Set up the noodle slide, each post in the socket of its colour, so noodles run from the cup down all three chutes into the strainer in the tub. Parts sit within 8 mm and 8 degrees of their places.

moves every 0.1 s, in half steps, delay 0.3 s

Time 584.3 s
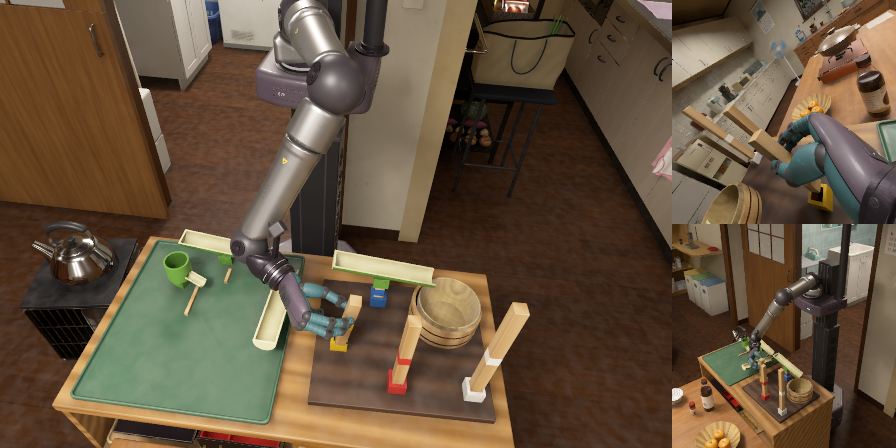C545 R517677364596528494493502400016t517530624i524561625m506561625r490543556l478542551e509591422

Rt500532487
hold
hold
hold
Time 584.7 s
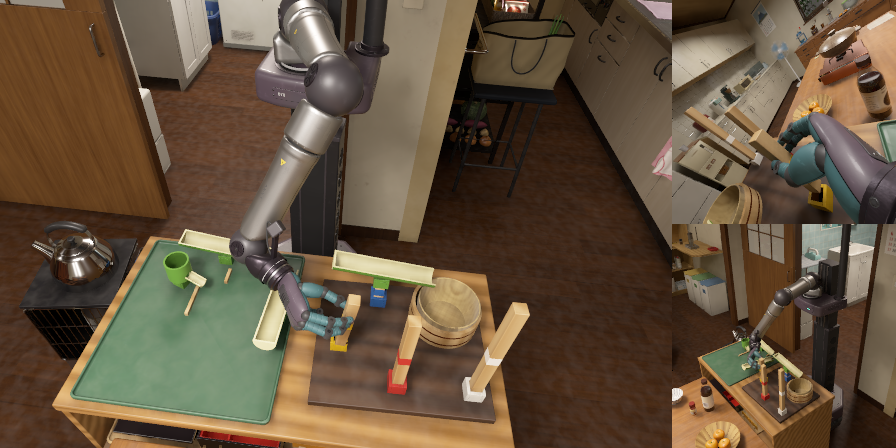C545 R517677364596528494493502400016t517530624i524561625m505561625r490543556l478542551e508592422

R498498501
R498492501
R499488503t500532487
R499486503501500502500
R499490503510500505500
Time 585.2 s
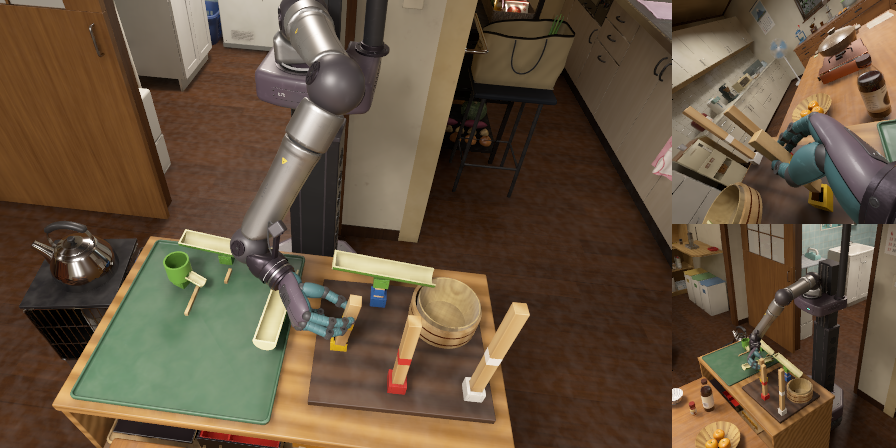C545 R517677364596529494493503400016t516530624i523561625m505561625r490543556l478542551e509591422

R500494500519502507500
R503498498523502509500
R503500498523500509500
R502506499
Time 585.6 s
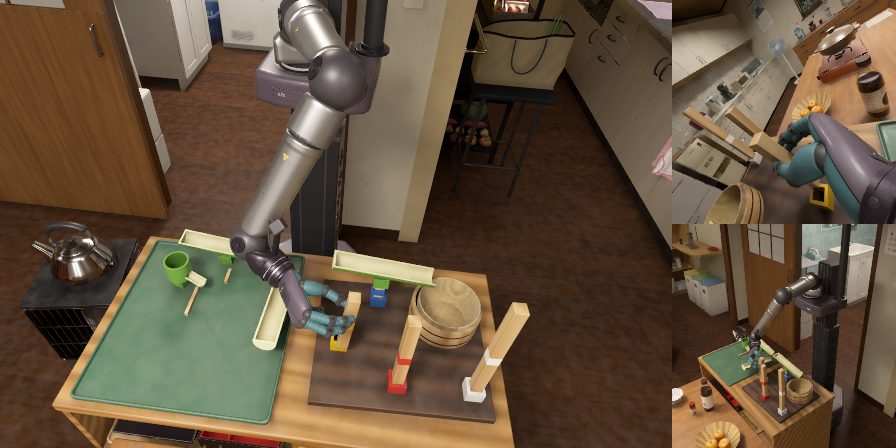C545 R517675364595531495493506400016t514530624i523560625m505561625r490543556l478542551e509589422

R498508501
R498512501
R498510501
R500510500
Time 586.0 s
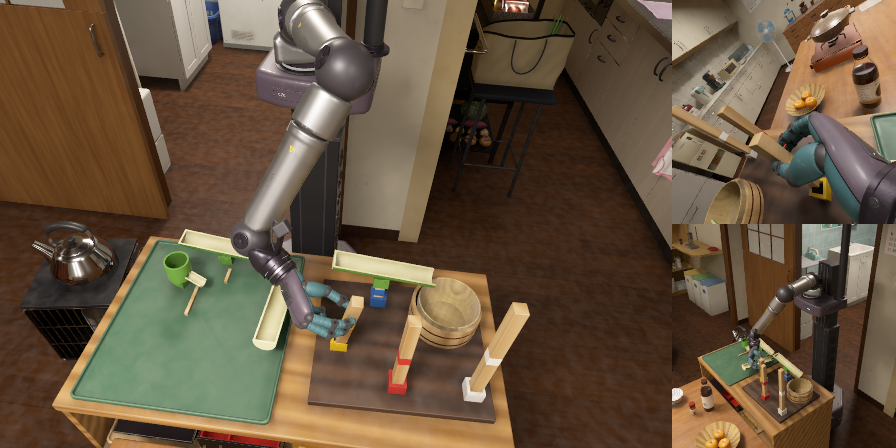C545 R518676363594535498492517402016t514530624i523560625m505561625r490543556l478542551e512585423

R502510499
R503510498499502498500
R501510502496502498500
R497510507494500494500e496520498
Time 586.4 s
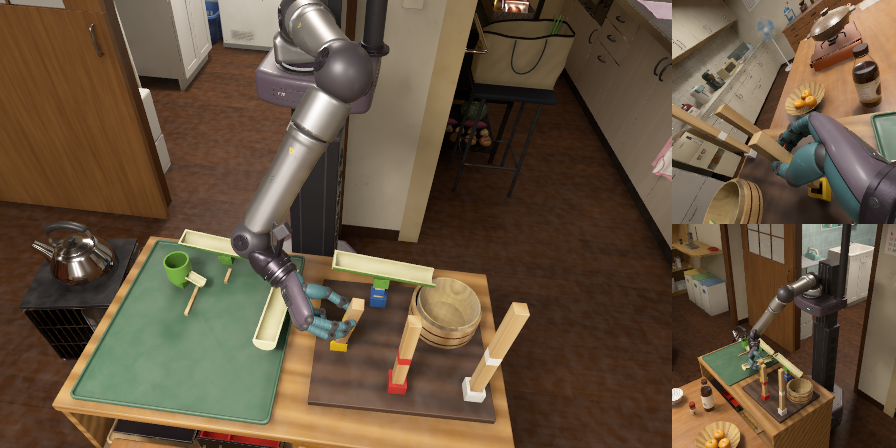C545 R518677363594535499492517402016t515530624i524560625m506561625r490543556l478542551e512586423

R497498502501500502500
hold
hold
hold
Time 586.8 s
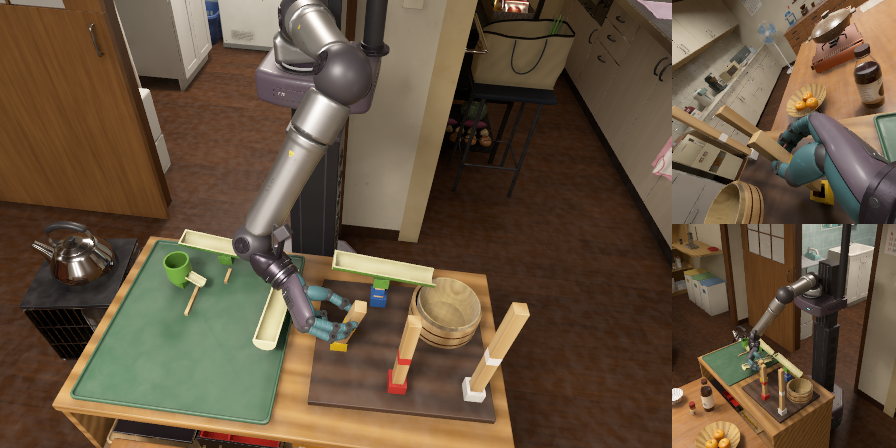C545 R519677362594533497492515401016t516529624i524560625m505560625r490543556l478542551e511587423

hold
hold
R500498504
R500494504
R499490503
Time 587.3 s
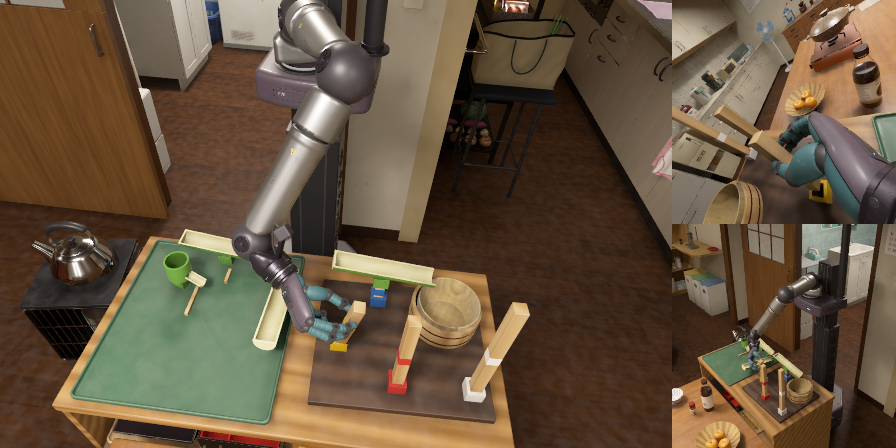C545 R519677362594535498492517402016t515530624i523560625m505560625r490543556l478542551e512587423

R497488507503500501500
R495490510504502502500
R494494513507502503500
R495502510
R496508505
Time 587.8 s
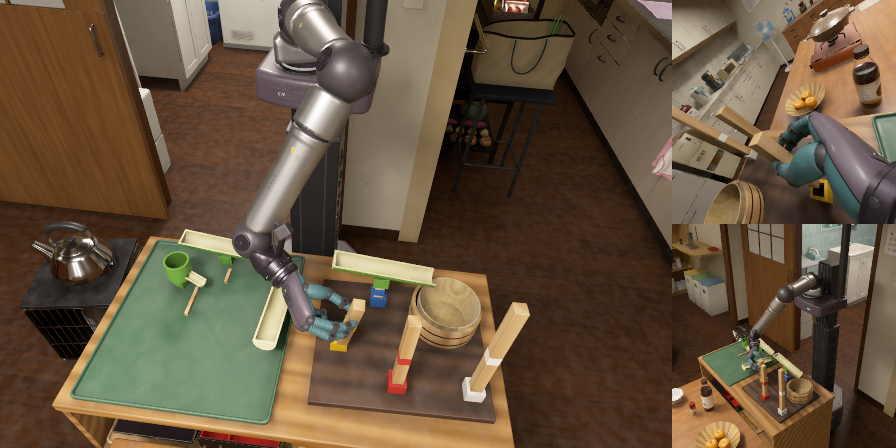C545 R519676362594535498491517402016t514530624i523560625m505561625r490543556l478542551e513585423

R497512502
R498512501
R500508500
R503508501
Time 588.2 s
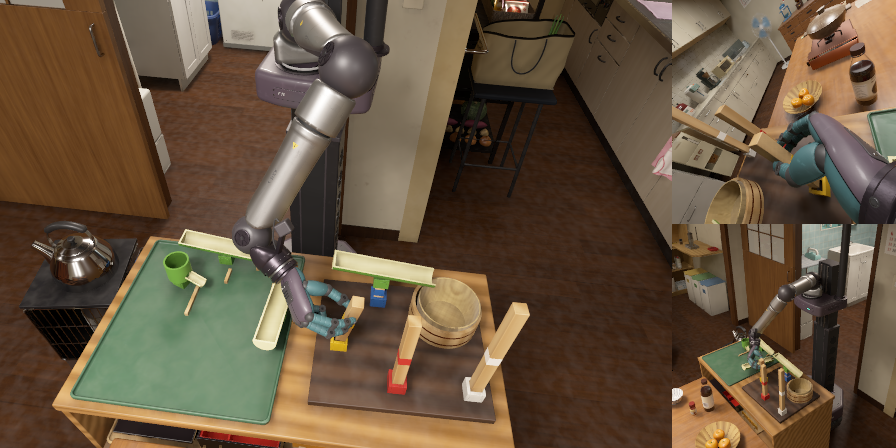C545 R518676364593537498490520402016t514530624i523560625m505561625r490543556l478542551e513584424

R503508498500500500500
R503508501496500498500
R498508504494500494500
R493508512490500492500
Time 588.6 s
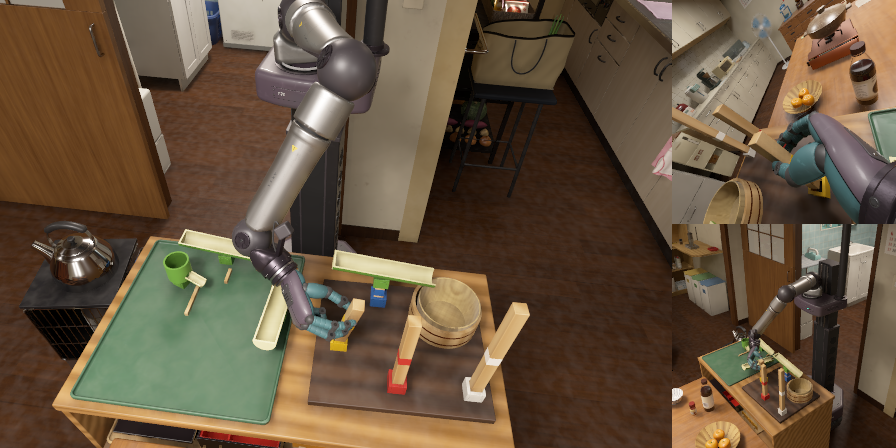C545 R518677363593536498491519402016t515530624i523560625m505561625r490543556l478542551e513585423

R490508514489500490500
R489508516489500490500
R487508518489502490500
R500498500501500502500
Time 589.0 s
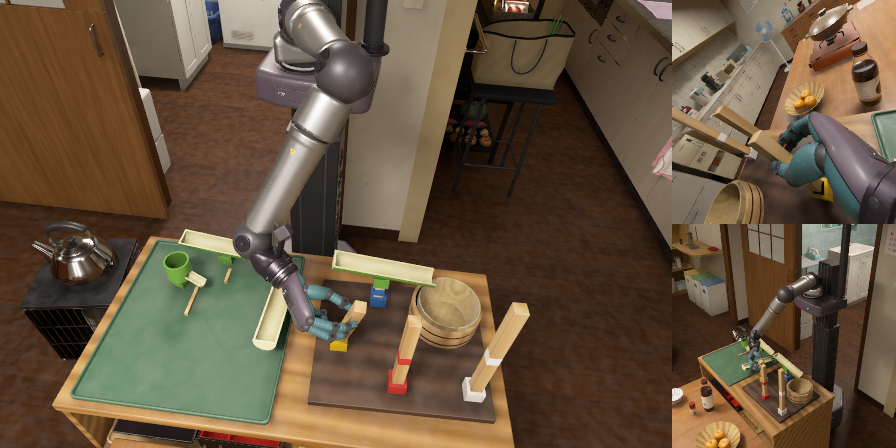C545 R519677363594533497491517402016t516529624i523560625m505560625r490543556l478542551e512587423

hold
hold
R501500502
hold
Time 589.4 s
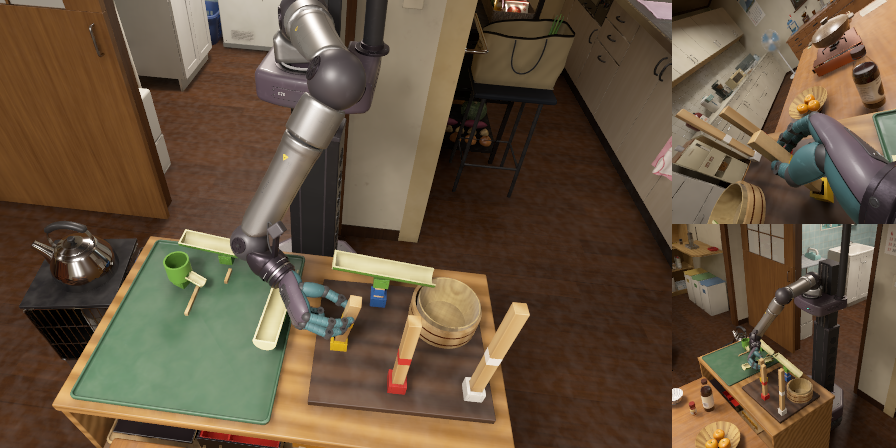C545 R517677364596529495491512401016t516529624i524560625m505560625r490543556l478542551e509589422

Rt500533486
hold
R499498503
R499494503
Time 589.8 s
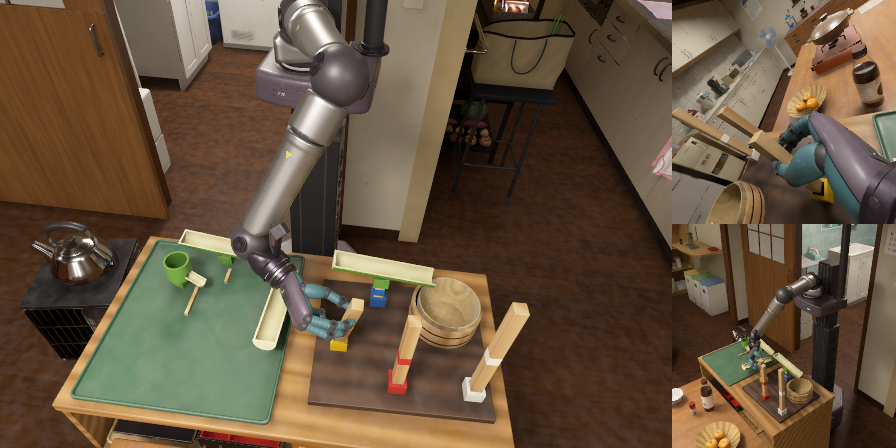C545 R518677363595531496491514401016t516529624i523560625m505560625r490543556l478542551e510587422

R498494504504500502500
R497496507509500506500
R497502507507500507500
R499506506
R498508504
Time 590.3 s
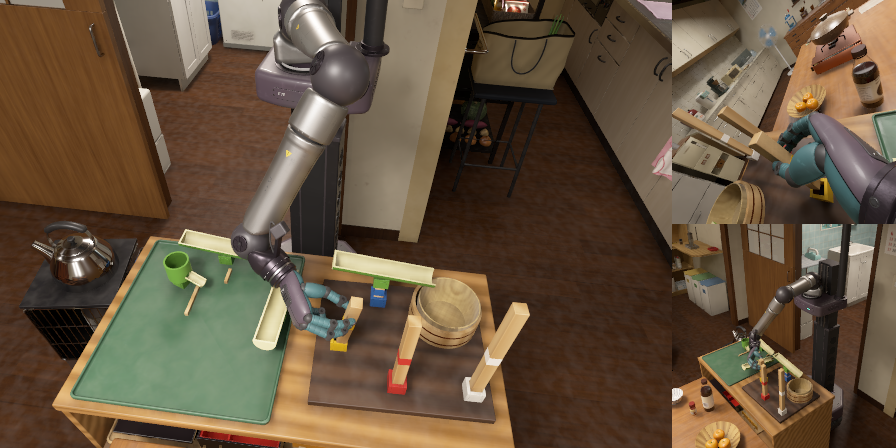C545 R518676364595532496491515401016t514530624i523560625m505561625r490543556l478542551e510587423

hold
R498498501500500500500
hold
hold
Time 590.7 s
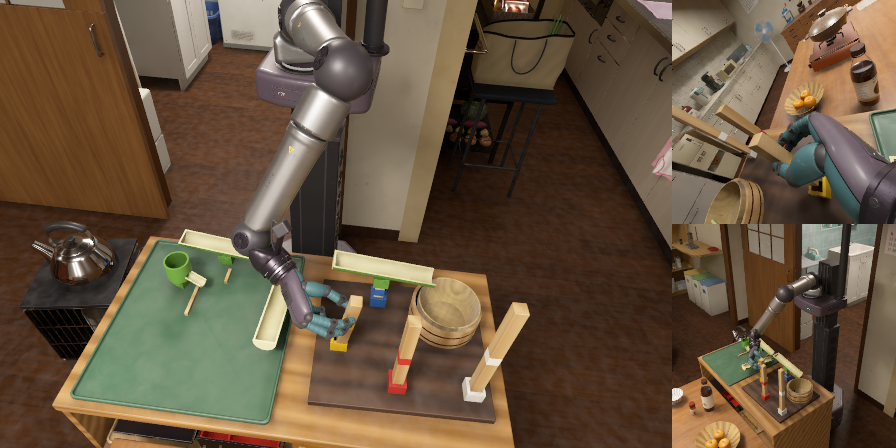C545 R518677364594534497491517402016t514530624i523560625m506561625r490543556l478542551e511585423

Rm500483491
hold
hold
R498494504
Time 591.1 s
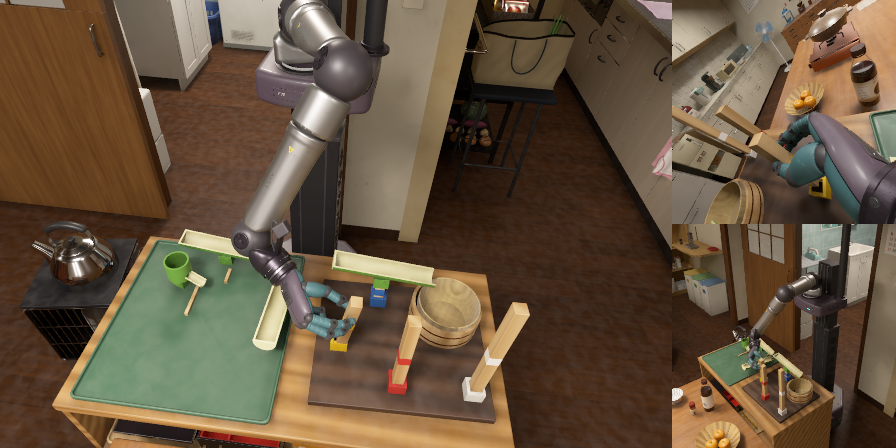C545 R518676364594534497491517402016t513530624i523560625m505561625r490543556l478542551e511585423

R498490504501500502500t503532486m498484492
R498490504510504508500
R498494504519506514500
R499496503519506514500
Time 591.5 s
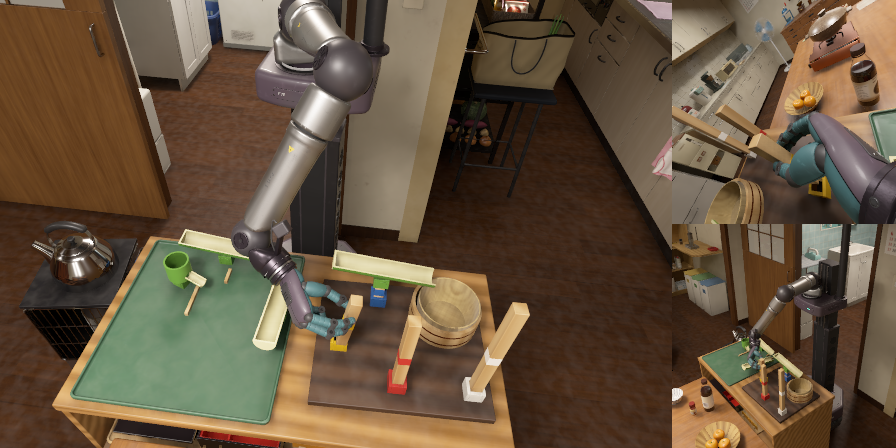C545 R518676364594534497491517402016t513530624i523560625m507562625r490543556l478542551e511585423

hold
Rt506532486m499483491
hold
hold
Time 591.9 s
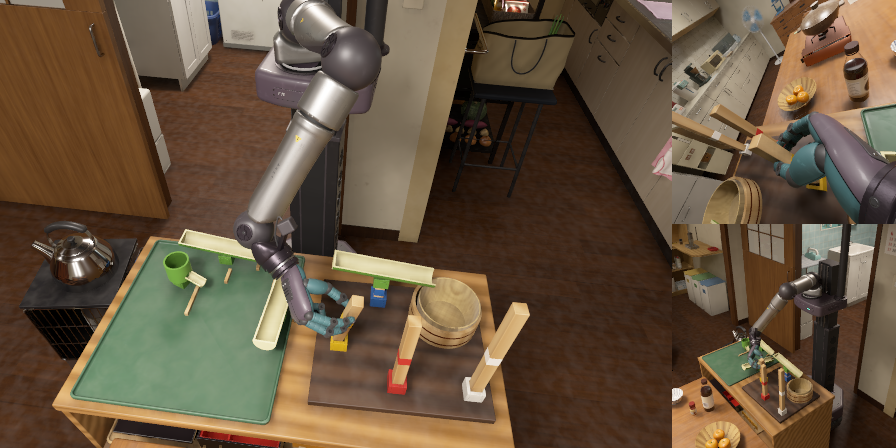C545 R518676364591541498487525404016t512530624i523560625m506562626r490543556l478542551e514581424

R497498502502502499500
R497500502509506499500
R497502502512508500500
R498506501
